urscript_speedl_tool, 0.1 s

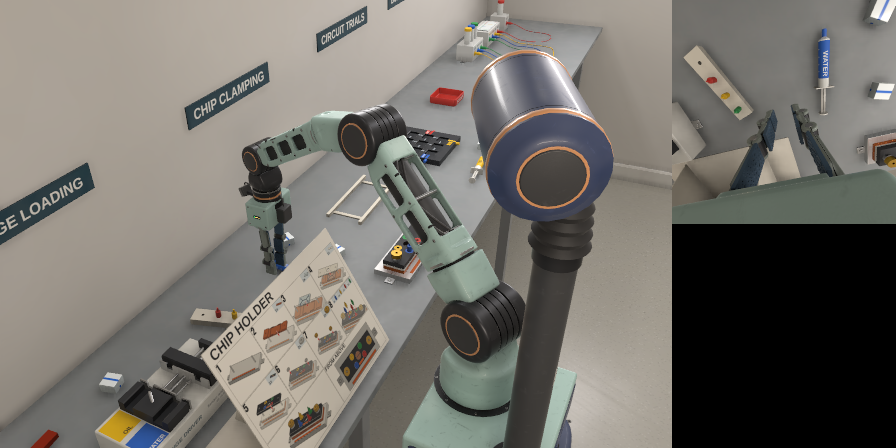R -179 896 1220, 1 100 0, 48 0 88, 28. Base. Camera 1011, -2 55 84, 100 4 0

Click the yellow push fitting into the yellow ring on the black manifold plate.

speedl(in_tool([0.078, -0.210, 0.002, 0.00, 0.00, 0.00]), a=5)
rq_move(203)
set_base([0.000, 0.000, 0.00])
